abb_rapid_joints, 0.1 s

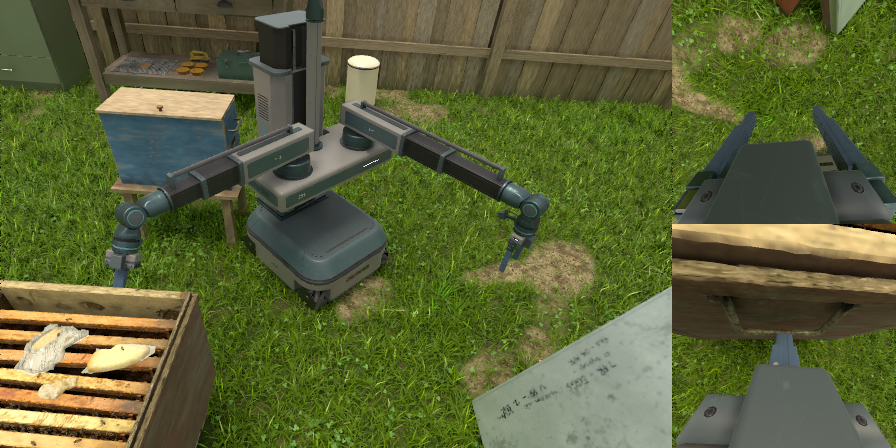R joints 85 109 81 17 -59 -41, 169 -876 518, 29 -49 -82, -77 -63 11, 0. L joints 0 147 196 0 -90 0, 793 170 476, 0 0 -100, 0 -100 0, 80. Torso joints 225. Camera 1083 -970 1436, -54 55 -64, 68 73 5
T_ROB_R: MoveAbsJ [85.2,109.2,81.0,16.7,-59.0,-41.2], vmax, fine, tool0;
T_ROB_R: g_MoveTo 0.0;
T_ROB_L: MoveAbsJ [0.0,146.7,196.0,0.0,-90.1,0.0], vmax, fine, tool0;
T_ROB_L: g_MoveTo 80.0;
Set_torso [224.8];

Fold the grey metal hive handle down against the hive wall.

T_ROB_R: MoveAbsJ [84.4,115.1,86.8,16.0,-59.5,-40.1], vmax, fine, tool0;
